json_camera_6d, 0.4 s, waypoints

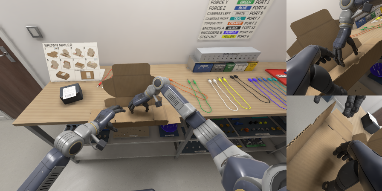R -23 95 705, -1 67 74, -100 6 -6, 73, tips 15 3 125, 21 91 126, 4 91 125, -12 91 121, -28 92 108. L -122 126 580, 40 33 86, -29 93 -22, 87, tips 15 4 125, 21 -99 126, 4 -98 126, -12 -98 122, -28 -95 107. Base. Head -5 44. Camera 1469, 0 -72 -70
{"right": {"position": [-0.023, 0.095, 0.705], "rotation": [0.084, 0.739, -0.668, -0.996, 0.058, -0.062], "gripper": 0.073, "thumb": [0.015, 0.003, 0.125], "index": [0.021, 0.091, 0.126], "middle": [0.004, 0.091, 0.125], "ring": [-0.012, 0.091, 0.121], "little": [-0.028, 0.092, 0.108]}, "left": {"position": [-0.122, 0.126, 0.580], "rotation": [0.871, 0.160, -0.464, -0.290, 0.931, -0.222], "gripper": 0.087, "thumb": [0.015, 0.004, 0.125], "index": [0.021, -0.099, 0.126], "middle": [0.004, -0.098, 0.126], "ring": [-0.012, -0.098, 0.122], "little": [-0.028, -0.095, 0.107]}, "base": [0.000, 0.000, 0.000], "head": [-0.089, 0.768]}

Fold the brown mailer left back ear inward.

{"right": {"position": [-0.021, 0.081, 0.659], "rotation": [-0.156, 0.712, -0.684, -0.987, -0.094, 0.128], "gripper": 0.076, "thumb": [0.015, 0.001, 0.124], "index": [0.021, 0.092, 0.125], "middle": [0.004, 0.092, 0.125], "ring": [-0.012, 0.092, 0.121], "little": [-0.028, 0.093, 0.108]}, "left": {"position": [-0.212, 0.119, 0.565], "rotation": [0.865, 0.020, -0.502, -0.254, 0.880, -0.402], "gripper": 0.095, "thumb": [0.015, 0.013, 0.124], "index": [0.021, -0.106, 0.124], "middle": [0.004, -0.107, 0.125], "ring": [-0.012, -0.106, 0.122], "little": [-0.028, -0.104, 0.102]}, "base": [0.000, 0.000, 0.000], "head": [-0.089, 0.768]}
